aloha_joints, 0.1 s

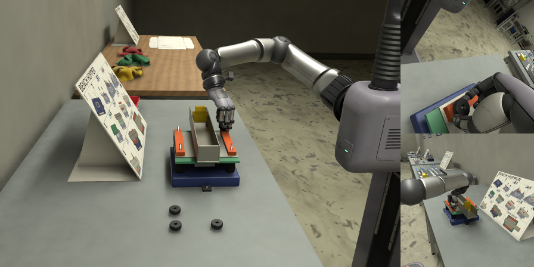R joints 132 61 52 101 -36 -80 -83, 411 -174 108, 0 -1 -100, -37 93 -1, 9, tips 10 24 104, 14 55 105, 5 36 61, -8 34 54. Torso joints 634. Base. Camera 617 876 522, -12 -92 -38, -99 11 4
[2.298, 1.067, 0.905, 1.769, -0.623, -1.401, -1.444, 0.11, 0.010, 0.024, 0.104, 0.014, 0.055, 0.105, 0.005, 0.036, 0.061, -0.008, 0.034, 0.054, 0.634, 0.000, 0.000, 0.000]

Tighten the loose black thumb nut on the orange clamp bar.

[2.529, 1.280, 0.761, 2.030, -0.890, -1.074, -0.733, 0.00, 0.019, 0.064, 0.081, 0.021, 0.018, 0.081, 0.005, 0.036, 0.058, -0.008, 0.034, 0.052, 0.634, 0.000, 0.000, 0.000]
